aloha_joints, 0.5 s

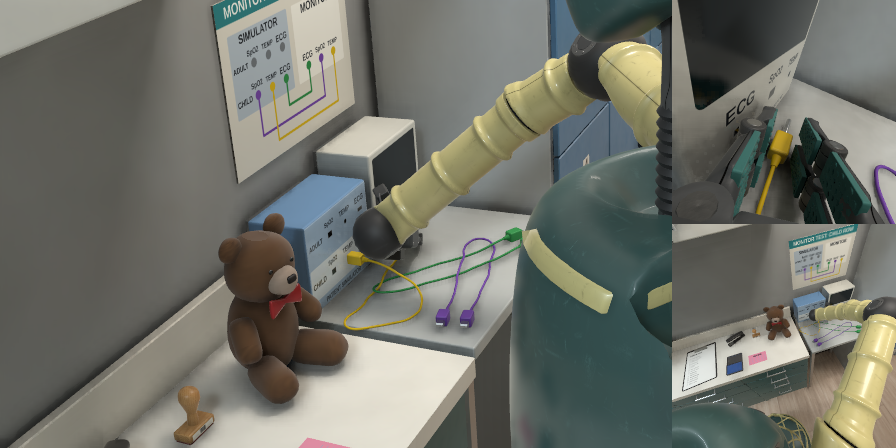R joints 104 20 40 81 44 74 128, 998 -284 30, 65 -64 -41, -70 -71 0, 26. Torso joints 665. Base. Camera -629 703 905, 81 -42 -41, -50 -86 -10
[1.812, 0.350, 0.695, 1.409, 0.773, 1.299, 2.231, 0.23, 0.665, 0.000, 0.000, 0.000]

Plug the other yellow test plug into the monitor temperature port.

[1.810, 0.349, 0.694, 1.406, 0.773, 1.298, 2.230, 0.14, 0.665, 0.000, 0.000, 0.000]
